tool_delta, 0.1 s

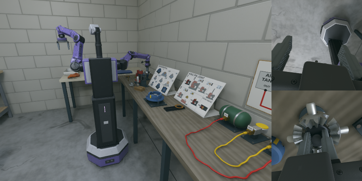R 171 423 2023, 0 100 -1, -31 -1 -95, 21. L -857 72 1688, 0 100 0, 96 0 27, 94. Base. Camera 556, 0 34 94, 100 1 0

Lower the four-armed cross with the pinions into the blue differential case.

R509535433500501495479 L498497500500500500500
